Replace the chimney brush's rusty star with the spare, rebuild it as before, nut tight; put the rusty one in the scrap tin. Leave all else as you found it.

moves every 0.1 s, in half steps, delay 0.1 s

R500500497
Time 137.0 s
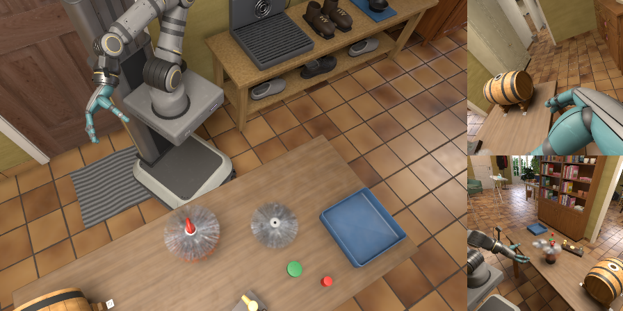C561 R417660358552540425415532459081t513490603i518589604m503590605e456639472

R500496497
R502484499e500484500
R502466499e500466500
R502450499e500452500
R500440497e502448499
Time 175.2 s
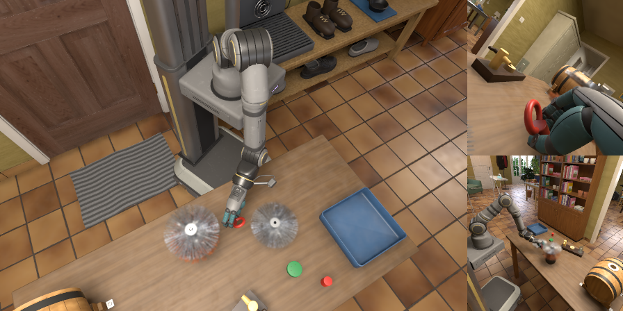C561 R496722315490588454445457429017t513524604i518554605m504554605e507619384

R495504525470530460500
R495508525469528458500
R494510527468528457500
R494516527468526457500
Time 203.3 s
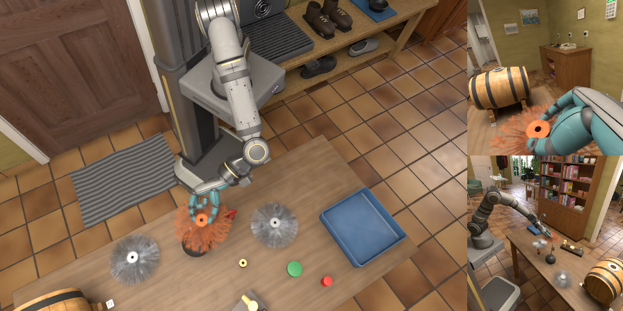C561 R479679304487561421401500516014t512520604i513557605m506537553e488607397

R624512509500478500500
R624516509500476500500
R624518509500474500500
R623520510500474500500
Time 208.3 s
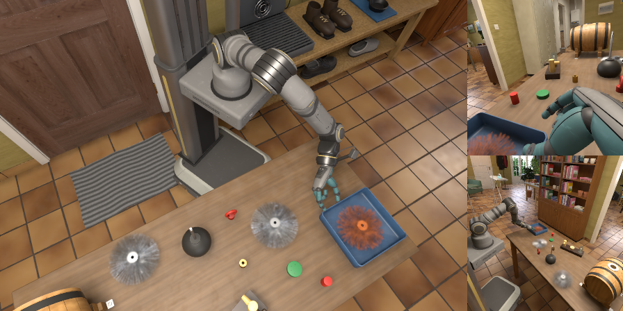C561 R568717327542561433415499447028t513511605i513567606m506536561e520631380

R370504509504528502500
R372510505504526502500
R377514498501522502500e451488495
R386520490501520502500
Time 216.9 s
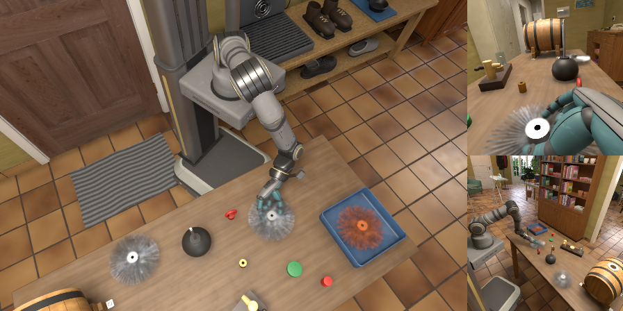C561 R527730323521563425404500473027t513512604i513567605m505536562e507634375

Rt500504500i500496500
Rt500504500i500496500
Rt500504500
Rt500504500i500497500
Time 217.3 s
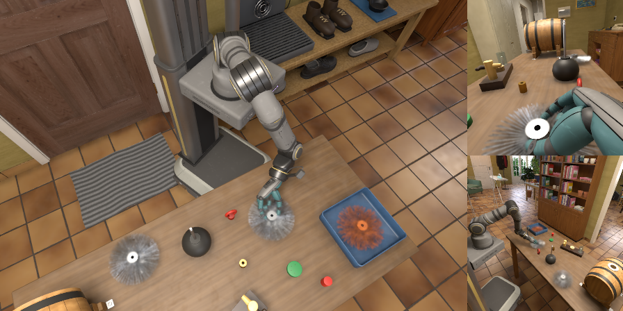C561 R527730323521563426404500472018t513518605i513561605m505536562e507633375

Rt500502500i500499500
Rt500507499i500493499m500500499
Rt501512497i501488497m500500497
Rt501513497i501487497
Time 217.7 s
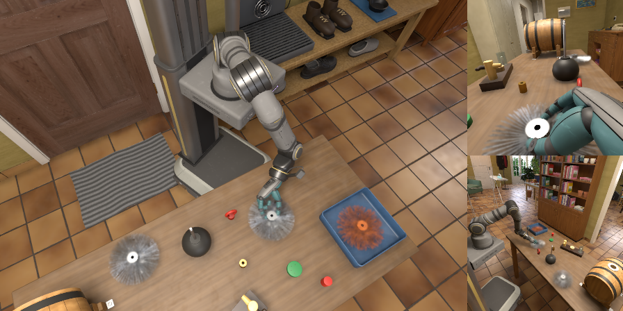C561 R527730323521563425404500472016t513520605i513560605m505536562e507633375

Rt501514497i502486497m500500497
Rm500500497
hold
Rm500500497
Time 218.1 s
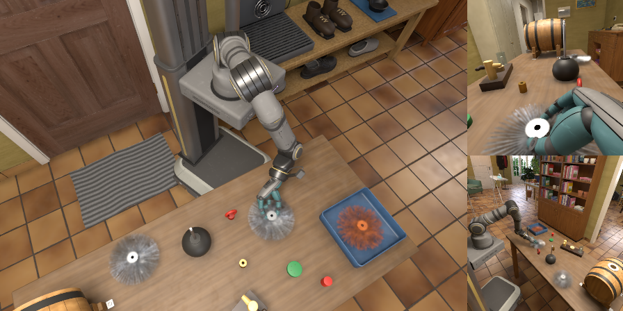C561 R527730323521563425404500472014t513521605i513559605m505536558e507633375

hold
hold
R499476498m500500498
R495450497499502498500
R479420491499508498500
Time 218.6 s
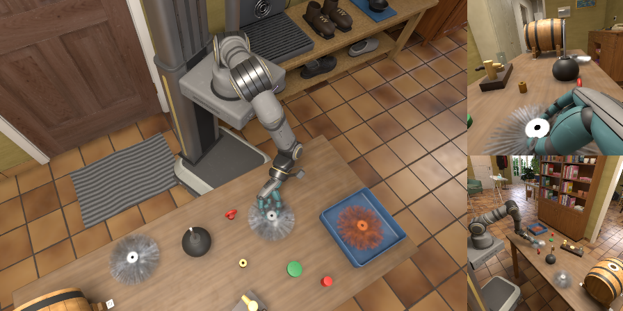C561 R527729323521563426404500472014t512521605i513559605m505536555e507633375

R463402487500514500500m500501499
R440396480500518500500e458424552
R427400476500522500500
R414408471500524500500
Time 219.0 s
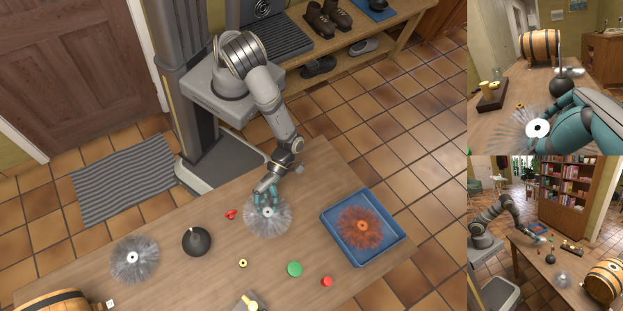C561 R520713320516563424402500479015t512521605i513559605m505537553e502620383

R409412468500526500500
R403418468500526500500
R399422466500528500500
R398426464500528500500
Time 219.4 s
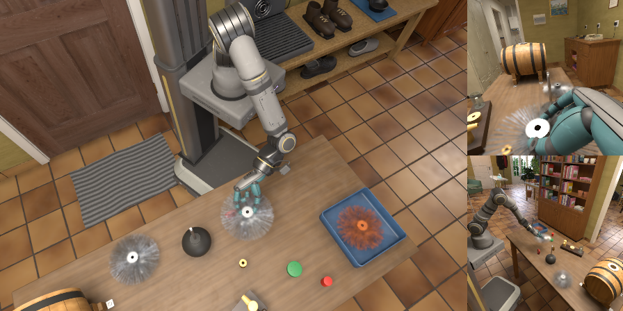C561 R503697315505563422400500494015t512521605i513559605m505537553e495610392

R396430463500526500500
R395436464501524502500
R395444464500522503500
R406462468498516501500t503513497
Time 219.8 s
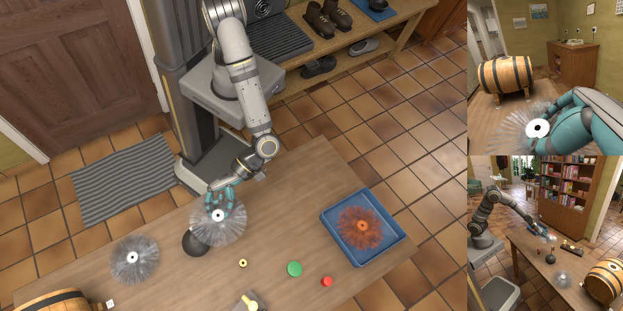C561 R484684308492563423401501511015t512521605i513559605m505537553e491606398

R424482473498512501500e474508491
R452510484
R477528491500504500500
R495526497
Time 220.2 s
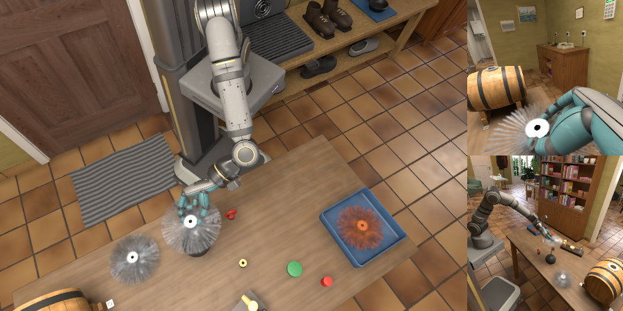C561 R469680303485563424402500520015t513521605i513559605m505537553e487607397

hold
hold
hold
hold
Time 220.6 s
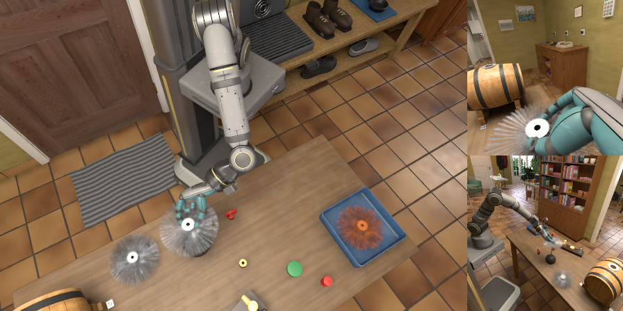C561 R468684303484563424402500520015t513521605i513559605m505537553e486609395

hold
R501502502
R501506502498500501500
R501510502
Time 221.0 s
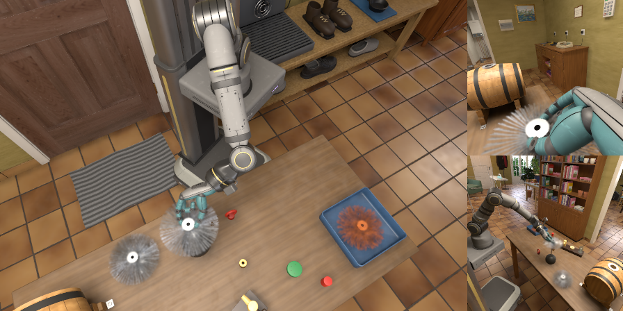C561 R468684303484563424402500520015t513521605i513559605m505537553e487609395

R501512502
R501512502
R500512500
R502510499
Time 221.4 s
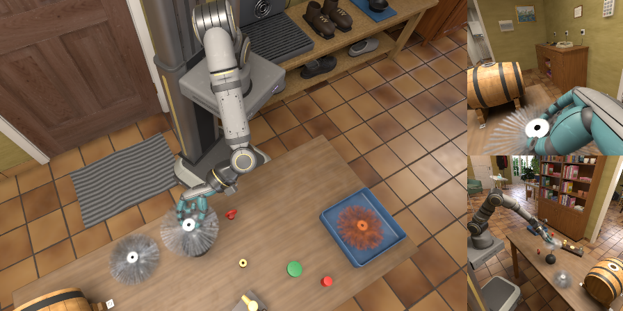C561 R468686303484563424402500520015t513521605i513559605m505537553e486609394

R502506499
hold
hold
R500518500
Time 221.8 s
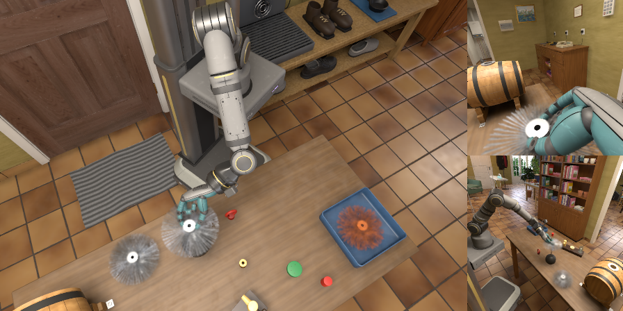C561 R468688303484562424402500520015t513521605i513559605m505537553e486610393

R500540500
R500566500
R500580500
R501586502
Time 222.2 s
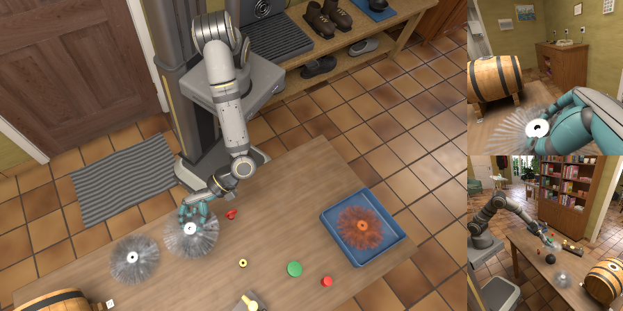C561 R468696303484563424402500520015t513521605i513559605m505537553e486613390

R501584502
R501570502
R500552500
R500528500
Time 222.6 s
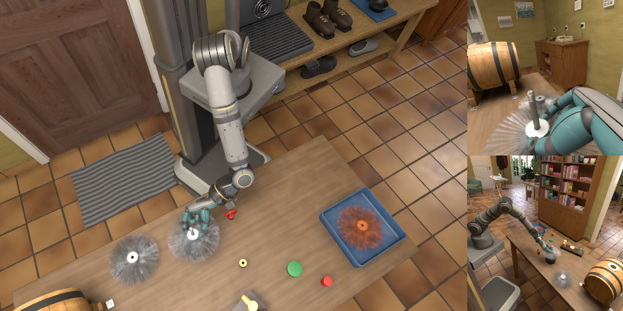C561 R468710303484562424402500520015t513521605i513559605m505537553e486621382

hold
hold
hold
R500500500497500500500t501507499i500493499
Rt499500500i500499500e493504498
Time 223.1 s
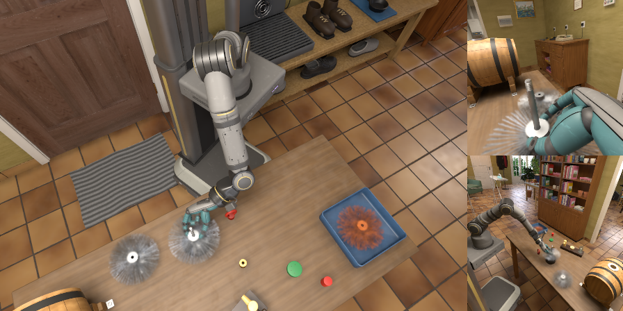C561 R468713303484562424402500520015t513521605i513559605m505537553e486624380

Rt500499500i500501500
R503498503502500499500t500499500i500502500
R504486517t500498500i500502500
R510472533t500497500i500503500
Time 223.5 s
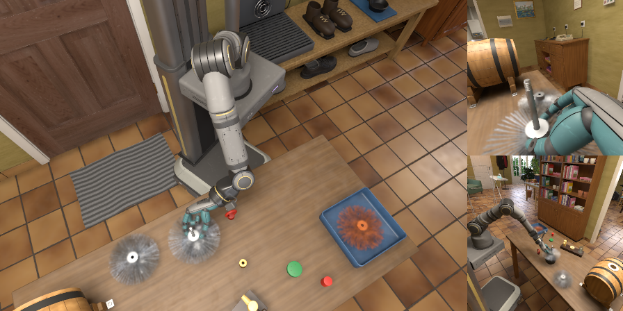C561 R468713303484562423402500520018t513519605i513561606m505537553e485624380

R522462550t500492500i500507500m500499503
R539464554501496502500i500506500m500499506
R570480548498490501500m500499506
R595500534498486501500m500500505
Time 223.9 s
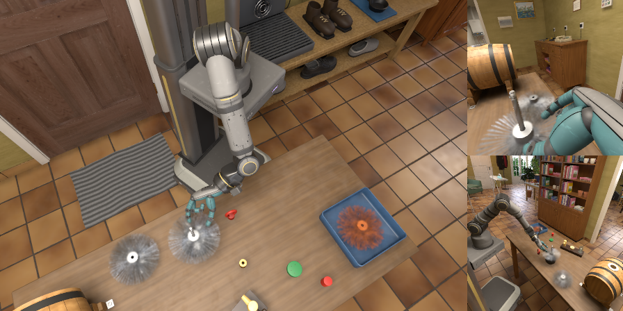C561 R473707312486562423402500519027t513512605i513567606m505536557e487617385

R611524512498482501500m500500504
R611542488500480500500e531542463
R597560459499480498500
R578570438497480500500
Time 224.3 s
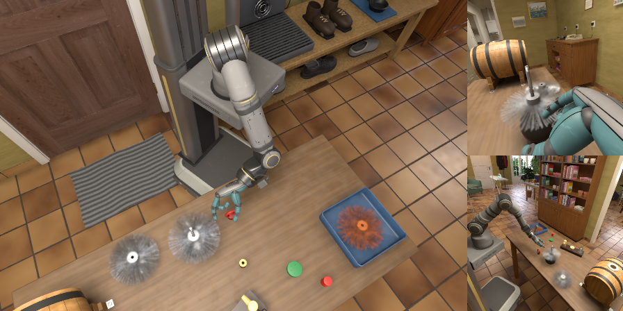C561 R493711313494561421400500508029t513511605i513568606m505536562e493618383

R552572426498482501500
R532566424498484501500
R516552436500488500500
R506536452499492498500
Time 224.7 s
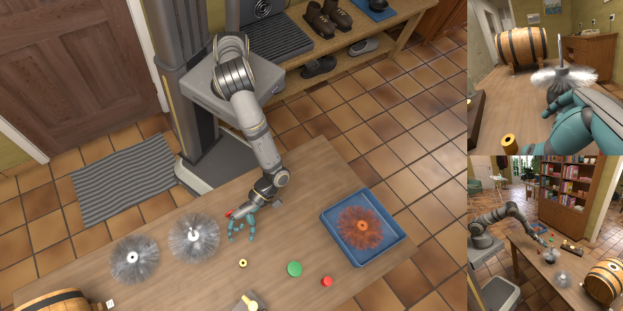C561 R502724301502561420400499497029t513511605i513568606m505536562e497632374

R500520473
hold
hold
hold
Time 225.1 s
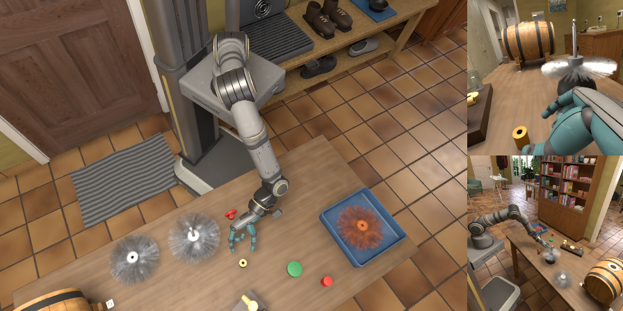C561 R503727296504560420400500495029t513511605i513568606m505536562e498638372

R500512482t500503500i500497500
R501524465t500505500i500495500
R502534453i500495500
R502532456t500501500i500498500
R501522470t500506499i500494499m500501499
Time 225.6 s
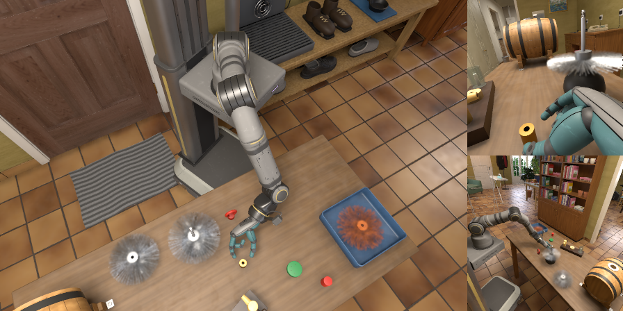C561 R503731291504560420400500495023t513514605i513564606m505536562e499643370

Rt500502500i500499500m500501500
R502502496500498500500t500504499i500496499
Rt499500500i500501500m500500501
hold
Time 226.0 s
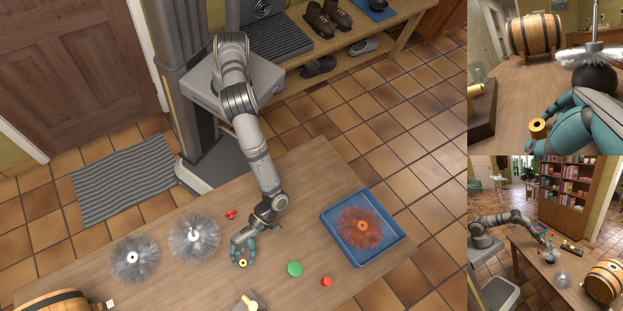C561 R503734287504560420400500495019t513517604i513560605m505537562e500648369

Rt500502500i500499500
Rt500504500i499496500
Rt500505500
Rt500504500i500496500
Rt500504500i500496500
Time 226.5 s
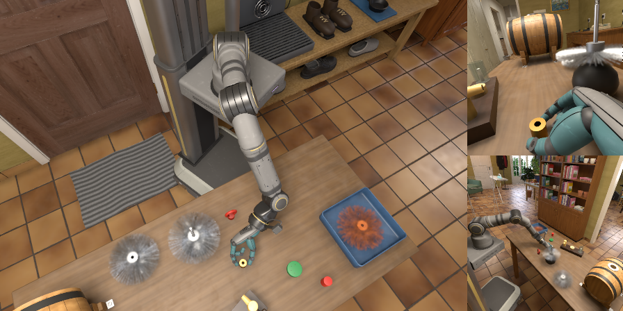C561 R503734287505560420400500494014t513521604i512558605m505537562e500648369

Rt500504500i500496500
Rt500504500i500496500
Rt500500499i500499500
Rt500505498i501494498m500500499
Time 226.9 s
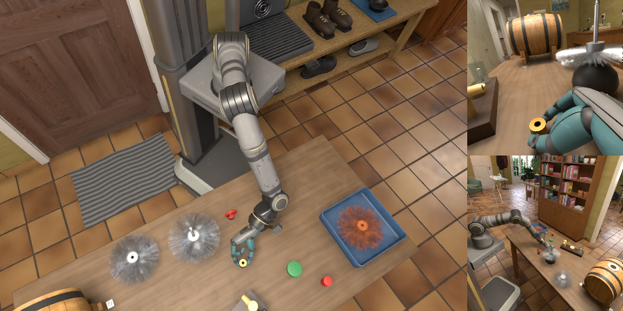C561 R503734287505560420400500494009t513524605i512555606m505537562e500648369

Rt501510497i502489497m500500497
Rt501513496i502487496
Rm500500497
Rm500500497
hold
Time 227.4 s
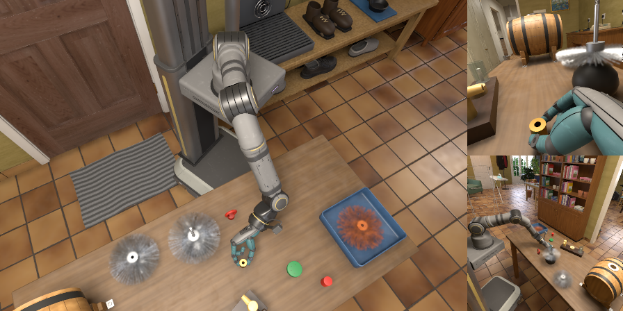C561 R503734287505560420400500494007t513525604i513553605m505537559e500648369

Rm500500497
hold
R500494500
R500476500m500500498
R498450501500502500500
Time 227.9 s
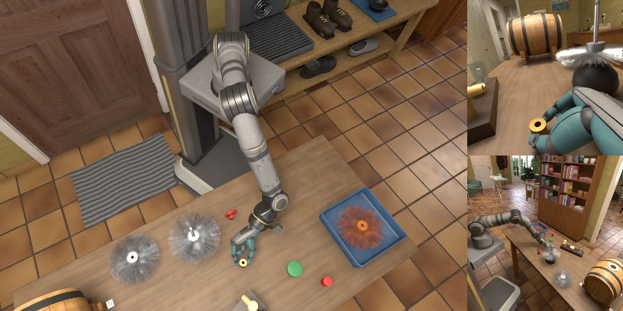C561 R503734287505560420400500494007t513525604i513553605m505537556e500648369

R495420504500506500500e485442516
R488396508500510500500m500501498e481428524
R475384511500512500500e478418532
R465380517500514500500e477416541
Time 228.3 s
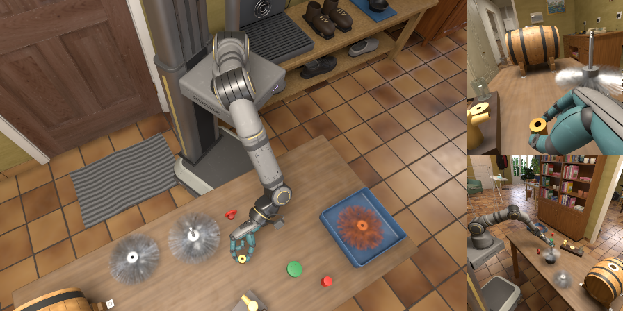C561 R501719288501560420400500498007t513525604i513553605m506537553e498638371

R450384522500516500500e474418546
R440390528500518500500e474424552
R428398533501518502500
R419408538501518502500
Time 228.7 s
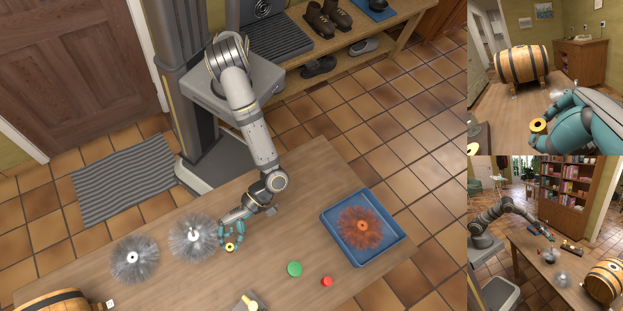C561 R492698292494560420400500508007t513525604i513553605m506538553e493623380

R412420539500516500500
R411434540498514501500
R418458537498512501500
R433482532500508500500
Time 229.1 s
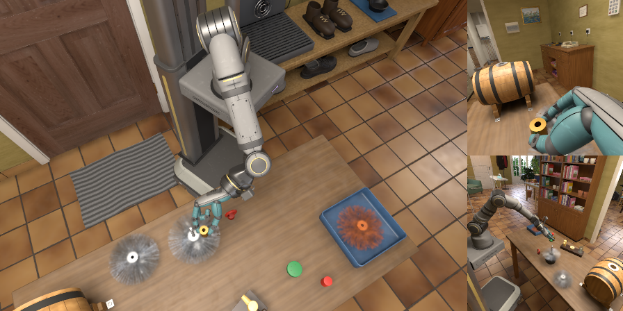C561 R476684299486560421402500517007t513525604i513553605m506538553e489612391

R456512520
R478532508
R494530502501502502500
hold
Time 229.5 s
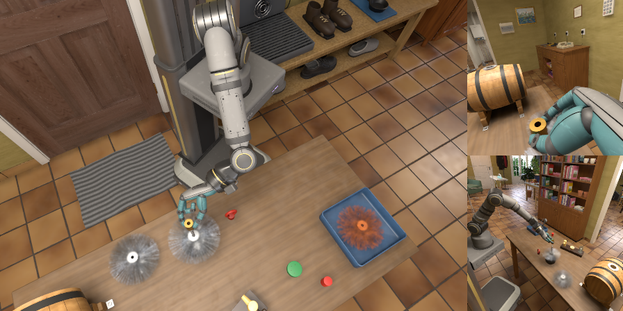C561 R468686303484560422402500520007t513525604i513553605m506538553e487609394

hold
R502500499
R502500499
hold
R502504499
R502508499502500499500t502512497
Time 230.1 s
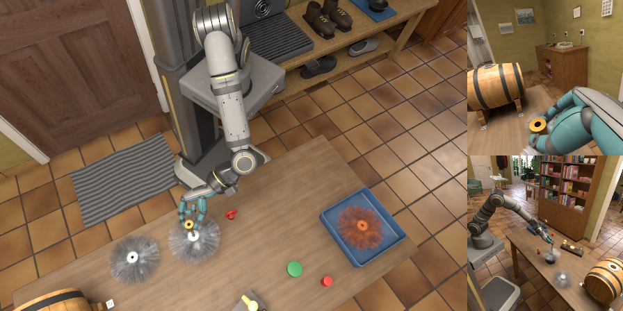C561 R468687303483560422402499521007t513525604i513553605m506538553e487610393

R500512497503500500500
R502512499
R500512500
R501514502
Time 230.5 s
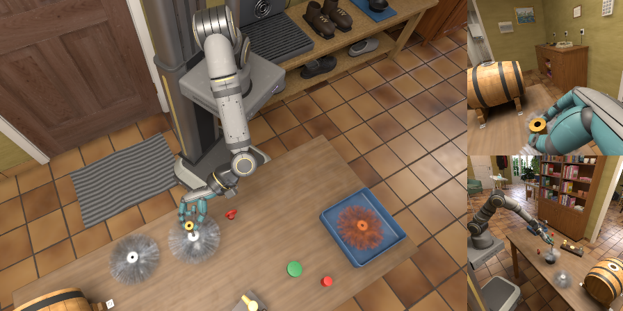C561 R468689303483561423402499521008t513525604i513553605m506538553e487611391

R500510500
R502506499
hold
hold
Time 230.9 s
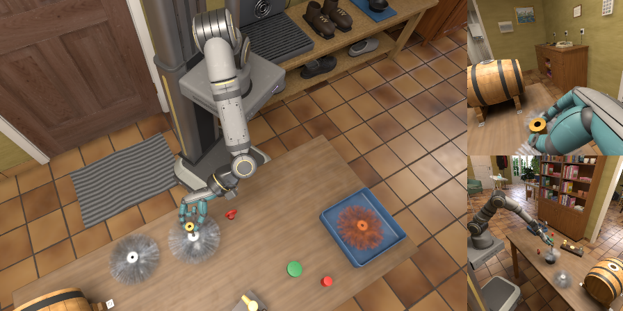C561 R468691303483561423402499521008t513525604i513553605m506538553e486612390

hold
R501518502e491510489
R500538500
R500562500
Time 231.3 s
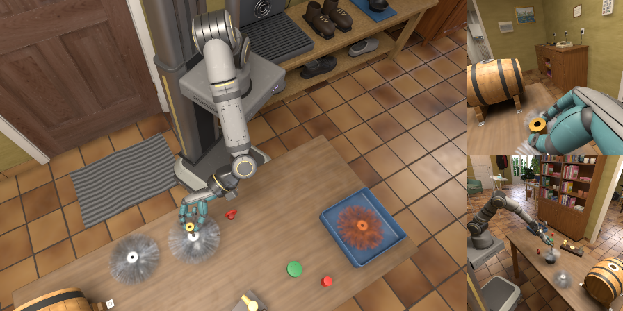C561 R468693303483561423402499521008t513525604i513553605m506538553e486613390

R502570499
R502564499
R502550499
R502530499
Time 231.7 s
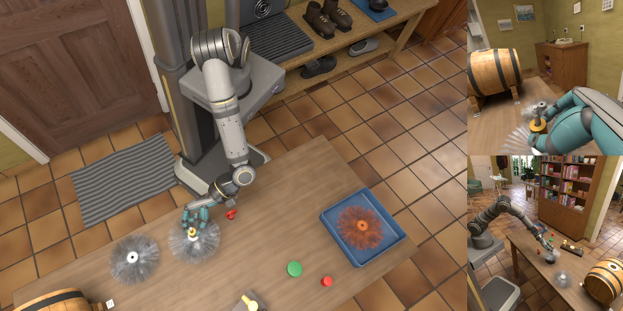C561 R468705303483561423402499521007t513525604i513553605m506538553e485619384

hold
hold
hold
R502500499497500500500t501506498i501494498
Rt500499500i500499500
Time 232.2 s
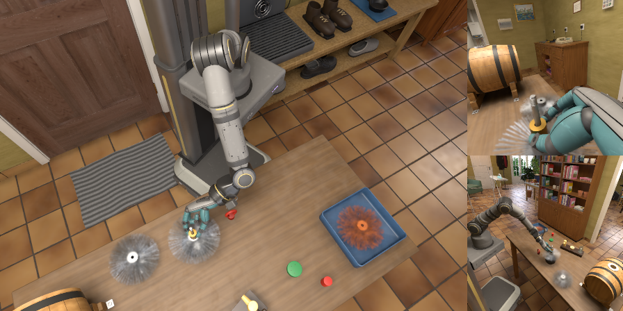C561 R468708303483561423402499521007t513525604i513553605m506538553e485621382

Ri500501500
R501498502503500500500t500498500i500501500
R504488517t500498500i500502500
R506476532t500497500i500502500
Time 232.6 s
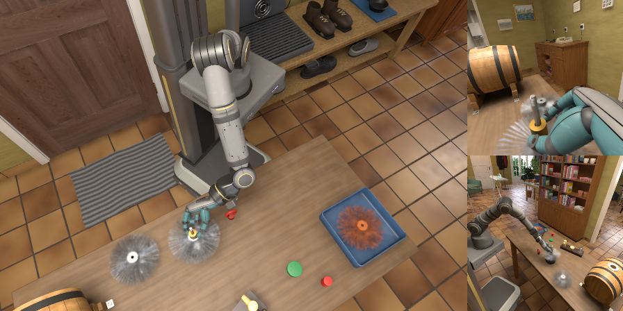C561 R468707303483561423402499521011t513523604i513555605m506538553e485621382

R503468543500498500500t500492500i500508500m500499504
R493470541t500489500i500511500m500498506
R467484532500494500500m500499507
R438502520500490500500m500500505
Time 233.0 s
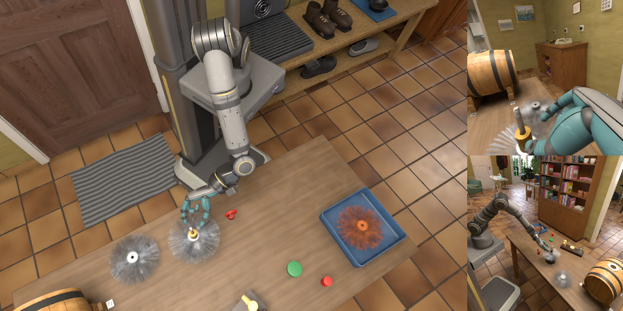C561 R468702310484561422402499519023t513515604i513564605m506536557e486615387

R410520506499482498500m500500504e455500515
R392530498499476498500
R383538490500472500500
R382544486500470500500
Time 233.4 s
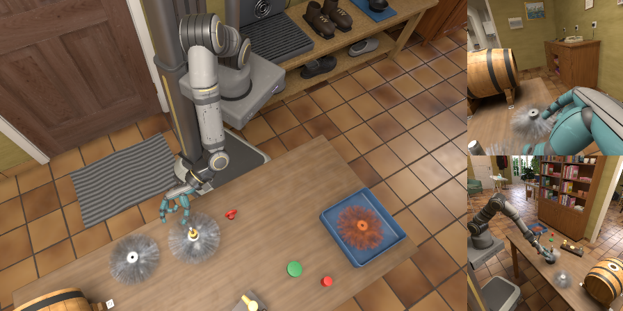C561 R451706311494560421400500508027t513512604i513567605m506536562e479614390

R384548482500470500500
R387550479499470498500
R394552473499474498500
R406552468499478498500
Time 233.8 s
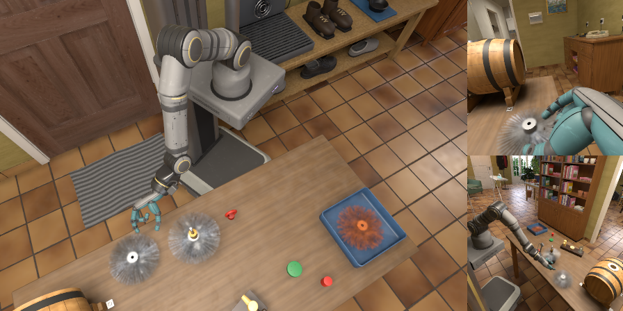C561 R431715307509560421401500489028t513511604i513567605m506536562e466622390

R432548464498482501500
R457538466498488501500
R481524475
hold
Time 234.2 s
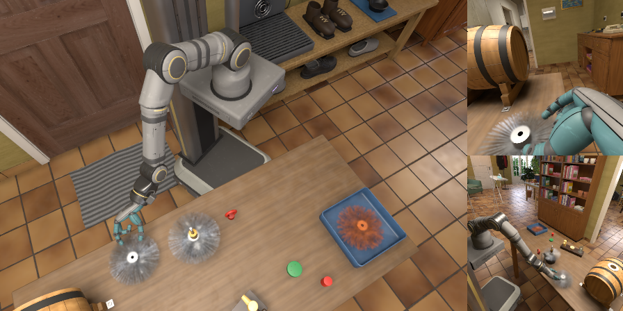C561 R419723301517560422402500479028t513511604i513567605m506536562e455634389

hold
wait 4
R504498499
hold
hold
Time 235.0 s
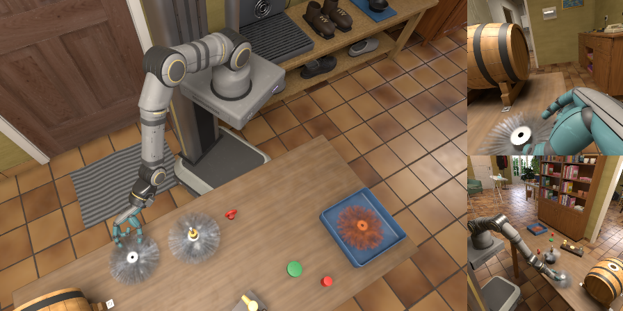C561 R419724300517560422402500479028t513511604i513567605m506536562e454636389

hold
R504512483t500501500i500499500
R507524465
R510534454501498502500
R509532455
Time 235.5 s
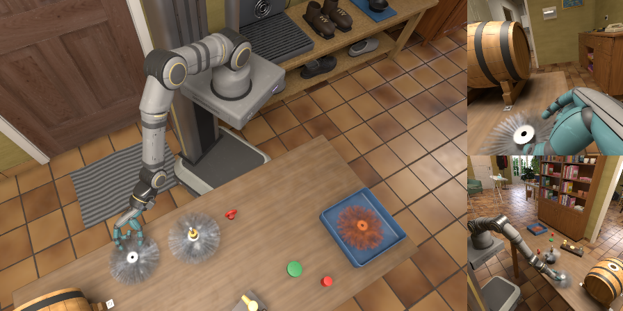C561 R420726298517560422402500479027t513512604i513567605m506536562e455639387

R506520471
R504510486
hold
hold
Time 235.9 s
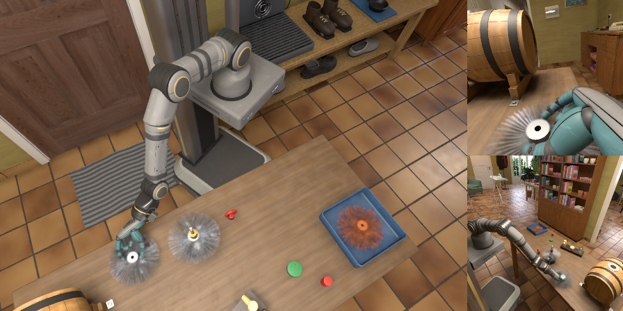C561 R421730292517560422402500478026t513512604i513566605m506536562e456645383

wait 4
R500498500
hold
hold
Rt500505500i500495500
hold
Ri500495500
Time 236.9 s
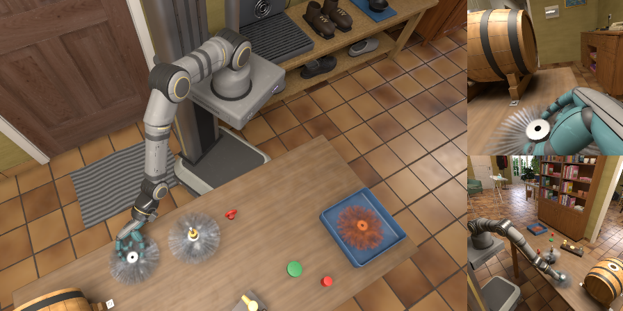C561 R421730292517560422402500478023t513514604i513564605m506536562e456645383

Rt500504500i500495500
Ri500495500
Rt500503500i500495500
Rt500503500i500499500
